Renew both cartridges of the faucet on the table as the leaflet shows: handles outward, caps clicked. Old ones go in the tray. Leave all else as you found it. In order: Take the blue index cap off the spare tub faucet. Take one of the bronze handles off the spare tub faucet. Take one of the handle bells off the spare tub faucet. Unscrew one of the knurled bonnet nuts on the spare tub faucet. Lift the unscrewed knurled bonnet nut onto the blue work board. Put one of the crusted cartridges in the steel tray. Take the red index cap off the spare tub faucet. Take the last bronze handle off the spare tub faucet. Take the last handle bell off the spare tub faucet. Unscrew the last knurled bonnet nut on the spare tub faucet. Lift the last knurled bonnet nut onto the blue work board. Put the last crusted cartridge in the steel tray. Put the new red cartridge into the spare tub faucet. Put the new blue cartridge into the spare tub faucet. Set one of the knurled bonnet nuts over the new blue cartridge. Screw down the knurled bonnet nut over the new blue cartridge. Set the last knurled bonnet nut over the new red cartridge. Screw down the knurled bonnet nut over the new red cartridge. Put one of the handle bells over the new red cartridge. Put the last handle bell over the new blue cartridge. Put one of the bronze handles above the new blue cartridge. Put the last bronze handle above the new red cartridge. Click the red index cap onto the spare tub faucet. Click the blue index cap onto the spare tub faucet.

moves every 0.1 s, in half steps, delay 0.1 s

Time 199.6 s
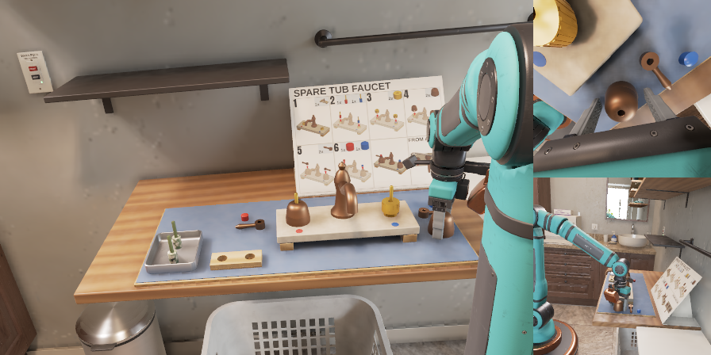C526 R589649470500600500551500586074

hold
hold
hold
R499498498500500500460
R499498498500500500460
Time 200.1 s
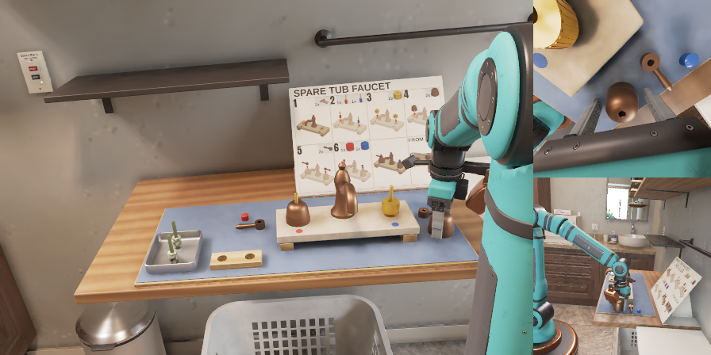C526 R589649470500600500551500586074

R499498498500500500460
R501498498500500500460
R501498498500500500490
R501498498500500500490
R501484498500496500490
R499462498500488500500
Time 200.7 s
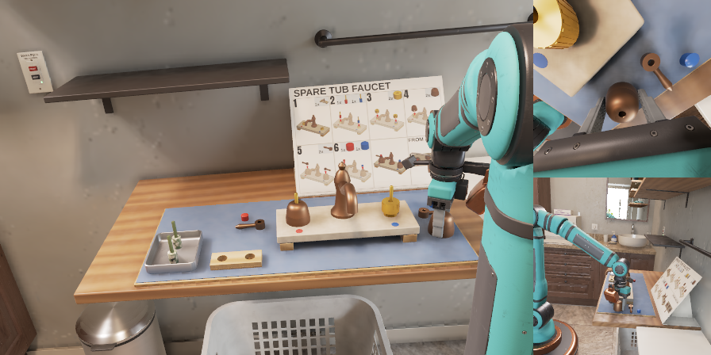C526 R589649470500600500550500586055

R492426500500470500500
R481390503500448500500
R463368509500426500500
R439366513500412500500
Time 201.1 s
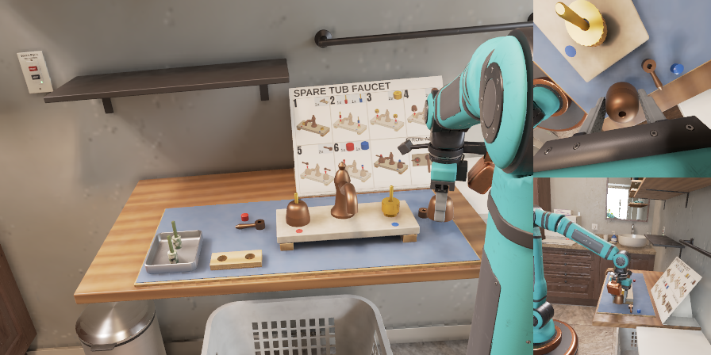C526 R586633471500600500525500597055

R412388518500408500500
R388420524500412500500
R390460524499426502500
R409494521499446502500
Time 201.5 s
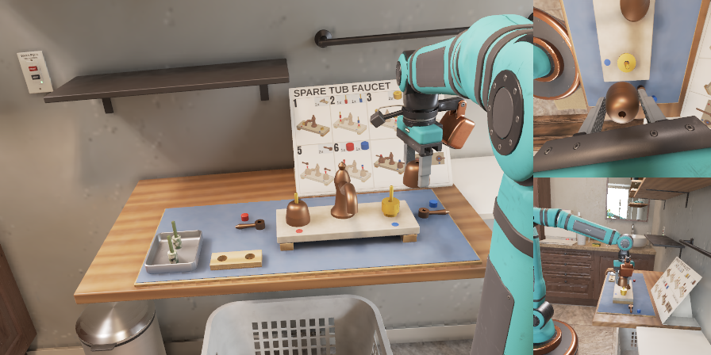C526 R569617474501600500472501596055

R443512512499468502500
R472512505
hold
hold
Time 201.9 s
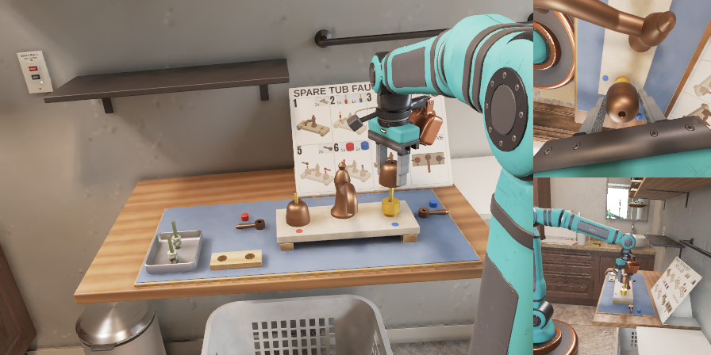C526 R562619476500600499459501591055

R501498498502500501500
hold
hold
R501496498500500500500
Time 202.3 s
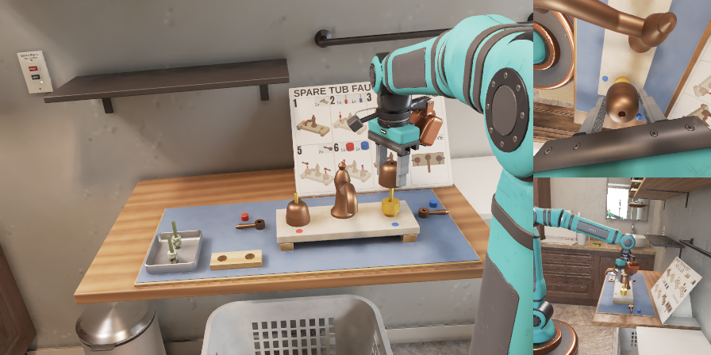C526 R562619476500600500459500591055

R501508498
R500526500
R498544499
R499552498
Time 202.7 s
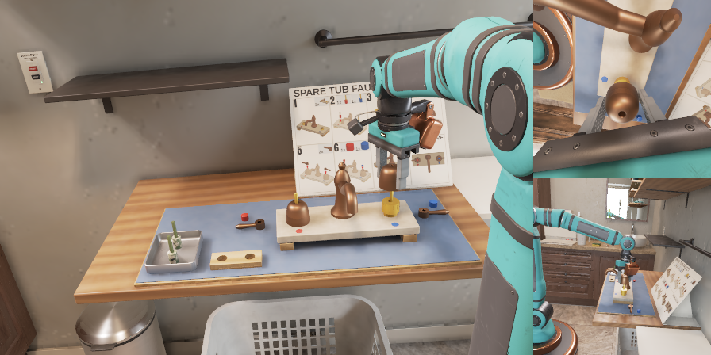C526 R562623476500600500459500591055

R499548496
R501534498
R501528498
R501530498
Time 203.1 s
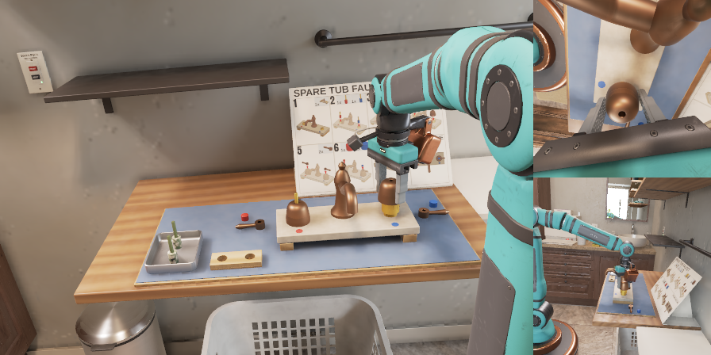C526 R562631476500600500459500591055

R501536498
R500538500
R501532498
R499522498
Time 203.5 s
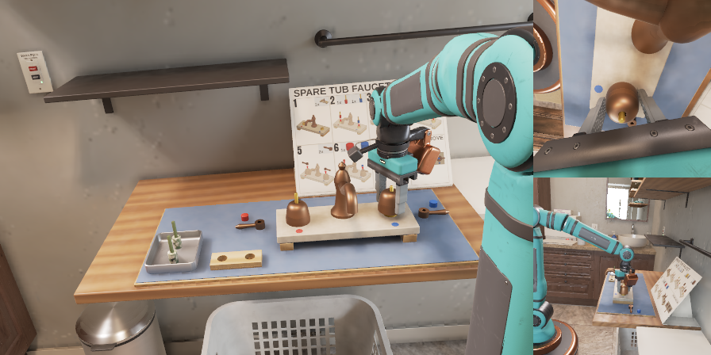C526 R562638476500600500459500591055

R499510498
R499504498
hold
hold
R501500498500500500519
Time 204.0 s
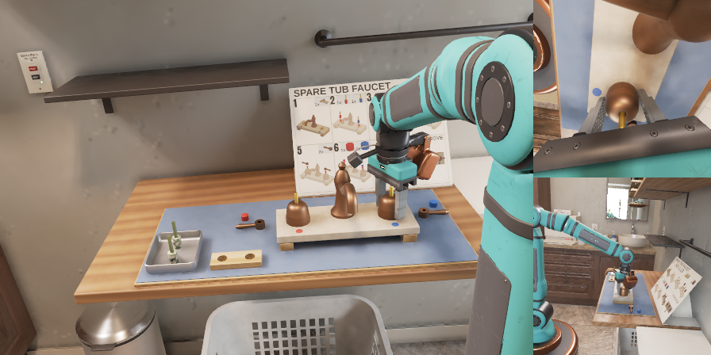C526 R562639476500600500459500591055

hold
hold
hold
R501486498
R501466498
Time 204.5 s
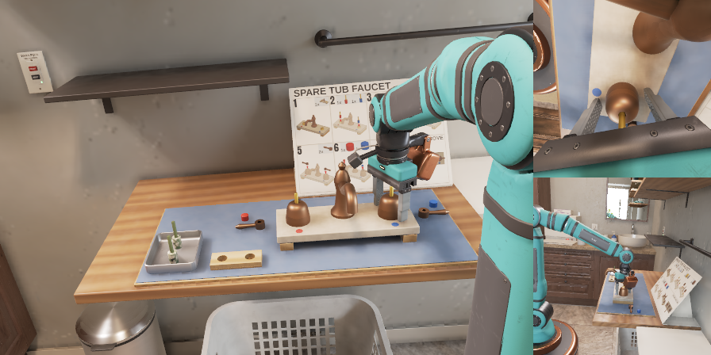C526 R562640476500600500459500591074

R499440498
R499420498
R505422503500502500500
R516440509500506500500
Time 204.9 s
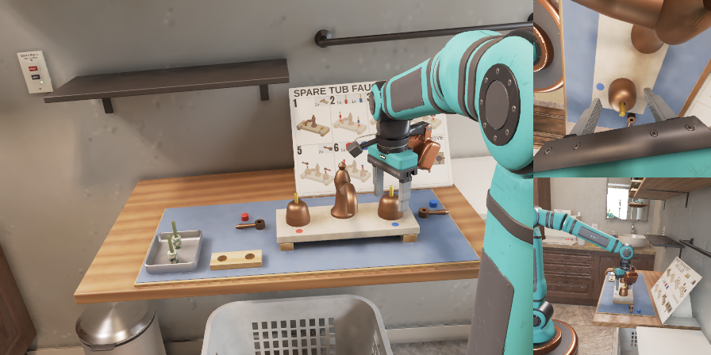C526 R562629476500600500459500591074

R540476519500518500500
R568516531500534500500
R589552540500546500500
R596576544500554500500
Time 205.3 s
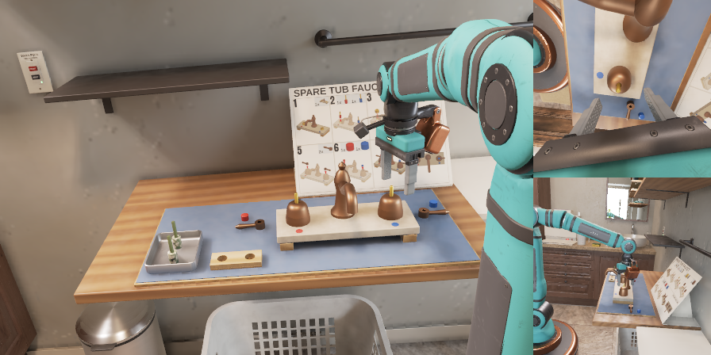C526 R570627480500600500471500596074

R585576537500548500500
R563568527500538500500
R536546514501522498500
R515524506
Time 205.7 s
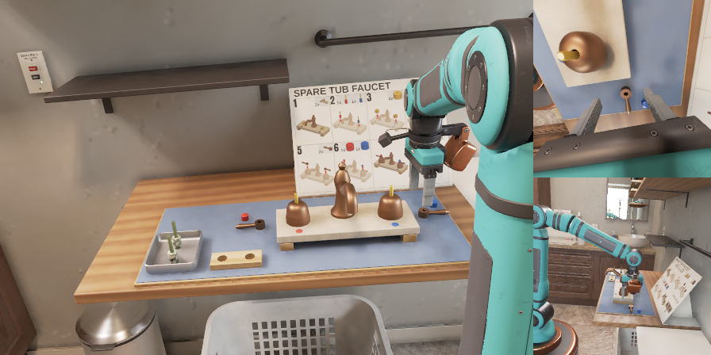C526 R583640487499600500498500600074

R504506501501504498500
hold
hold
R501514498500500500466
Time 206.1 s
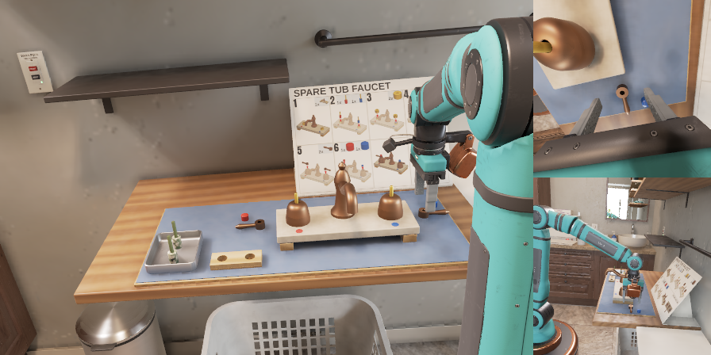C526 R585642487500600500501500600074

R501532498
R501546498
R501544498
R501530498
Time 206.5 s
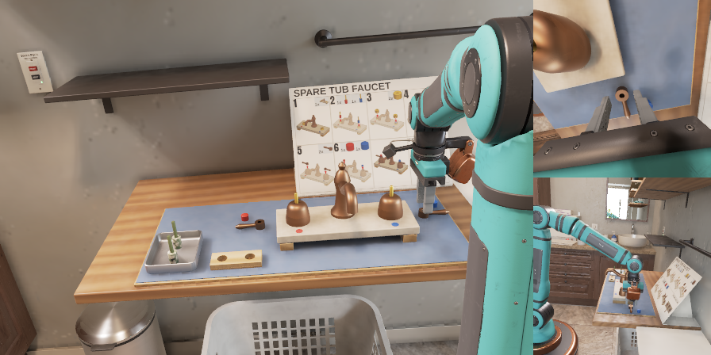C526 R585647487500600499501501600040

hold
hold
hold
R499498498502500501460
